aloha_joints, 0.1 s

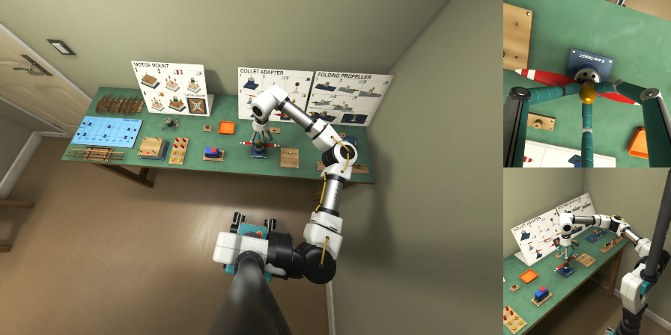R joints 97 16 -82 76 -90 99 160, 567 45 118, 0 0 -100, 17 99 0, 21, tips 0 -16 199, 15 9 200, -15 9 199. Torso joints 303. Base. Camera 98 6 942, 35 7 -93, 17 -98 0
[1.690, 0.276, -1.423, 1.335, -1.572, 1.734, 2.800, 0.12, 0.000, -0.016, 0.199, 0.015, 0.009, 0.200, -0.015, 0.009, 0.199, 0.303, 0.000, 0.000, 0.000]

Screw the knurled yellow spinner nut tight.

[1.690, 0.275, -1.421, 1.332, -1.570, 1.734, 2.469, 0.12, 0.000, -0.017, 0.199, 0.016, 0.010, 0.200, -0.016, 0.009, 0.199, 0.303, 0.000, 0.000, 0.000]
